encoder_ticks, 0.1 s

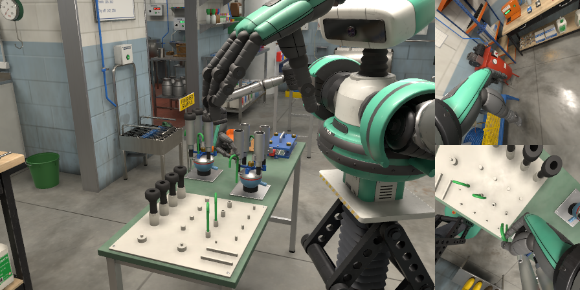R joints 89 93 -109 82 105 -84 15, 258 -523 224, -67 47 -58, 55 -21 -81, 0, tips 14 37 125, 16 56 126, 6 44 68, -10 41 61, -22 40 55. L joints 16 114 20 89 112 -87 7, 382 458 669, 0 1 -100, -100 0 0, 96, tips 15 12 123, 21 -106 124, 4 -106 125, -13 -107 122, -28 -104 102. Torso joints 387. Base. Camera 486 902 780, -11 -94 -34, -99 11 -1
3062,3105,808,2980,3240,1090,2216,0,14,37,125,16,56,126,6,44,68,-10,41,61,-22,40,55,2225,3341,2276,3060,3319,1062,2124,96,15,12,123,21,-106,124,4,-106,125,-13,-107,122,-28,-104,102,387,0,0,2048

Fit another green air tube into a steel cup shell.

3055,3099,831,2996,3178,1048,2027,0,16,43,123,16,50,124,6,44,68,-10,41,61,-21,40,55,2226,3341,2276,3060,3319,1062,2124,96,15,12,123,21,-106,124,4,-106,125,-13,-107,122,-28,-104,102,387,0,0,2048
